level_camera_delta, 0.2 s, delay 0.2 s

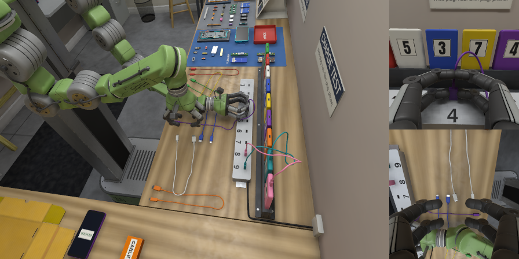R -111 598 503, 0 100 0, -98 0 17, 36, tips 18 -26 131, 18 26 130, -18 26 130, -18 -26 130. L 134 692 642, 99 3 -16, -16 1 -99, 0, tips 19 6 130, 18 -5 129, -18 -14 130, -18 13 130. Base. Camera 756, -11 78 61, 99 14 0

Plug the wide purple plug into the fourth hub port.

R502525491494496500487t500505500i500490500m500490500r500510500 L498504502501500501500t500494493i500512490m500518489r500483489 B500500500
